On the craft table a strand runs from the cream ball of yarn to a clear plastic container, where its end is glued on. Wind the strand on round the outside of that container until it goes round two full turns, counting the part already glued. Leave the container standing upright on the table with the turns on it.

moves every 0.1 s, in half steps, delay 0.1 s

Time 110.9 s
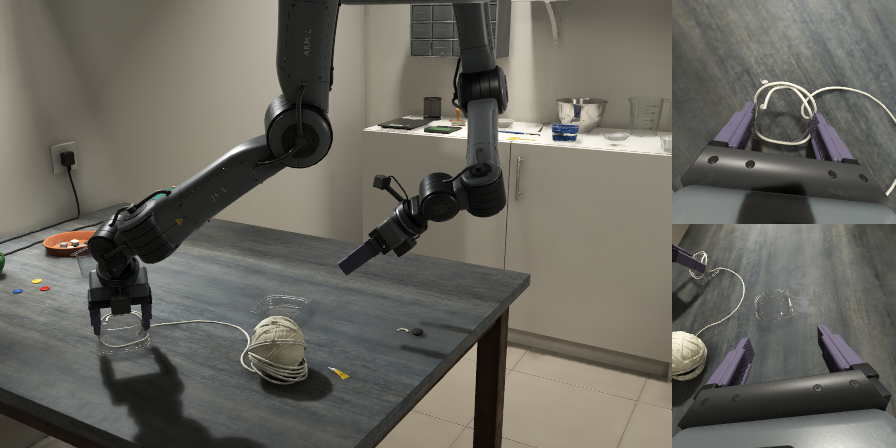C517 R505615582429564529538500593088e573540625 L400636555483588544595503532074e485541523

L498508500
L500506500500500500513
L500504500
hold
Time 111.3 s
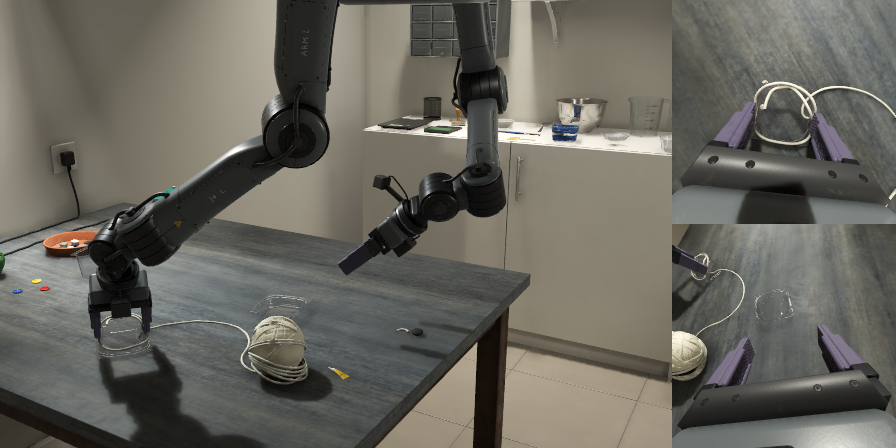C517 R505615582429564529538500593088e573540625 L400638555483588544595503532074e484541522

hold
hold
hold
L500498500
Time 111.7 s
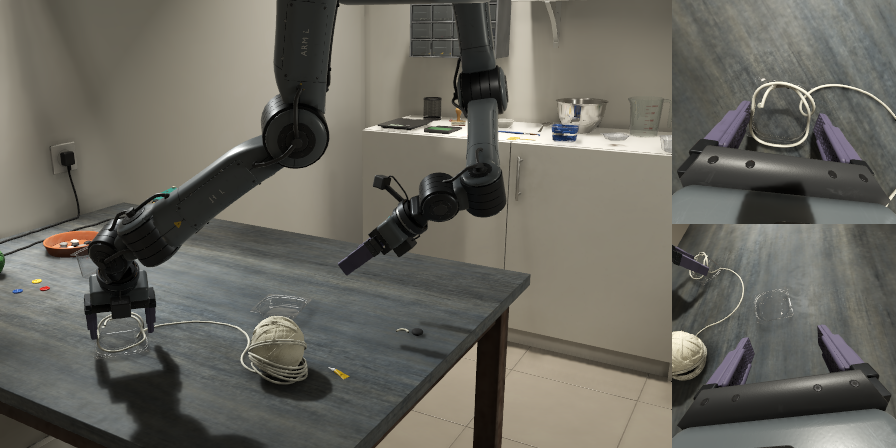C517 R505615582429564529538500593088e573540625 L400638555483588544595503532087e484541522

L500490498
L500480498
L500470500
L500464502498502500500
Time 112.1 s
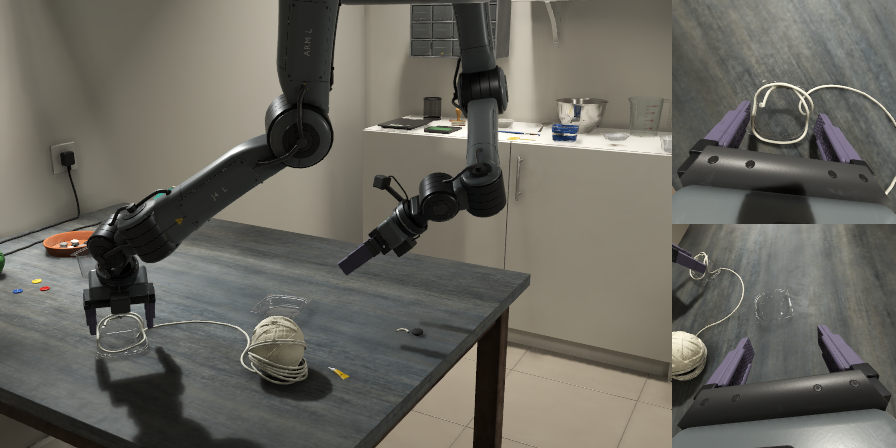C517 R505615582429564529538500593088e573540625 L400635554483588544595503532087e486541523

L500470502492512503500
L500480502483526507500
L498486500473544510500e491506457
L499490504468560513500e475506443
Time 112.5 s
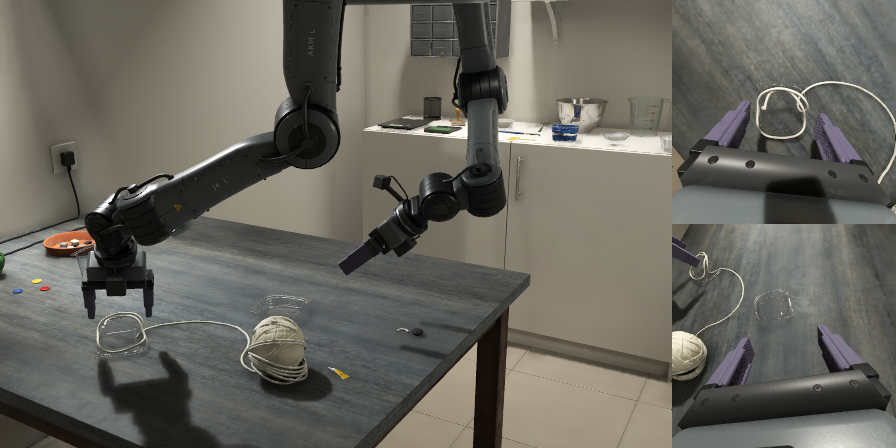C517 R505615582429564529538500593088e573540625 L400629555485591538598509517087e489542522

L498494502464578514500e456502442
L499498504463592512500
L498500502467598509500
L500502502470600505500
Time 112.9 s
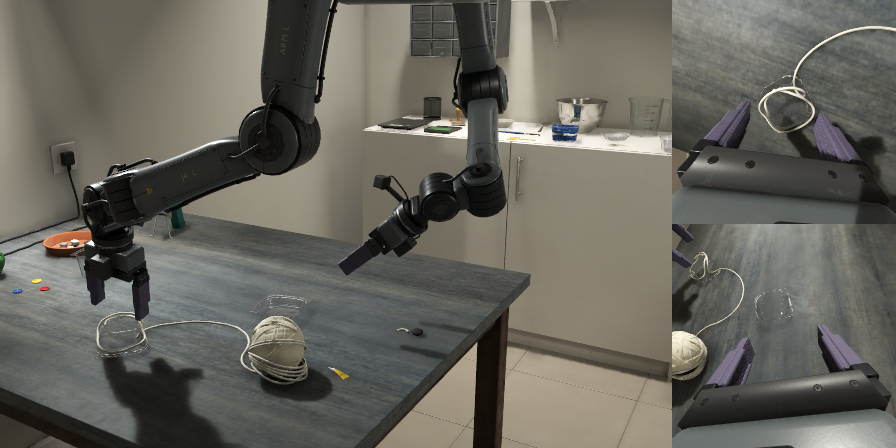C517 R505615582429564529538500593088e573540625 L400628556493598518587515453087e480542510

L500504502476600502500
L498502502482600501500e431480487
L498502502488600500500
L500502500492600499497
